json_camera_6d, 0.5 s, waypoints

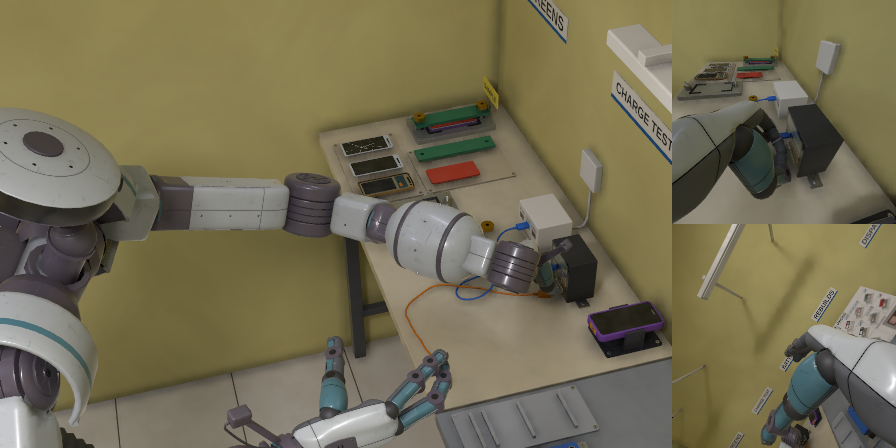R 65 172 1348, 33 -67 67, 93 12 -34, 119, tips 21 -14 152, 30 130 154, 6 130 155. L 440 123 2110, 59 55 59, 26 57 -78, 0, tips 24 -49 131, 29 -65 133, 9 -56 80. Base. Camera 1483, -7 -78 -63
{"right": {"position": [0.065, 0.172, 1.348], "rotation": [-0.146, -0.734, -0.663, 0.933, 0.120, -0.338], "gripper": 0.119, "thumb": [0.021, -0.014, 0.152], "index": [0.030, 0.130, 0.154], "middle": [0.006, 0.130, 0.155]}, "left": {"position": [0.440, 0.123, 2.110], "rotation": [0.768, -0.612, -0.188, 0.259, 0.566, -0.783], "gripper": 0.000, "thumb": [0.024, -0.049, 0.131], "index": [0.029, -0.065, 0.133], "middle": [0.009, -0.056, 0.080]}, "base": [0.000, 0.000, 0.000]}

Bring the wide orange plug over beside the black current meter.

{"right": {"position": [0.064, 0.171, 1.349], "rotation": [-0.147, -0.735, -0.662, 0.933, 0.119, -0.339], "gripper": 0.119, "thumb": [0.021, -0.014, 0.152], "index": [0.030, 0.130, 0.154], "middle": [0.006, 0.130, 0.155]}, "left": {"position": [0.389, 0.114, 2.121], "rotation": [0.858, -0.349, -0.377, -0.084, 0.629, -0.773], "gripper": 0.014, "thumb": [0.024, -0.034, 0.133], "index": [0.025, -0.082, 0.135], "middle": [0.009, -0.054, 0.092]}, "base": [0.000, 0.000, 0.000]}
